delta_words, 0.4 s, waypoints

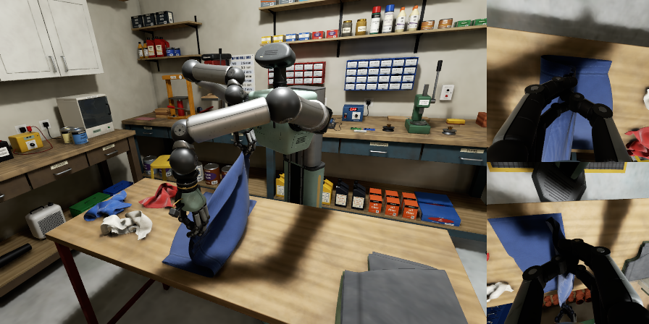R -6 354 1007, 16 99 -7, 91 -17 -37, 0, tips 0 1 140, 23 -5 141, 0 17 148, -23 0 144. L -180 482 654, 0 100 0, -93 0 38, 0, tips 0 -1 140, 23 5 140, 0 -16 148, -23 2 143. Base. Camera 1463, -2 37 93, 100 5 0

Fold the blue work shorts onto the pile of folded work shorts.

R right 3 up 18 near 2 tipaway 0t500514491i500500500m500479491r500494496 L right 7 up 9 near 3 tipaway 0t500485490i500500500m500521492r500505497 B500500500
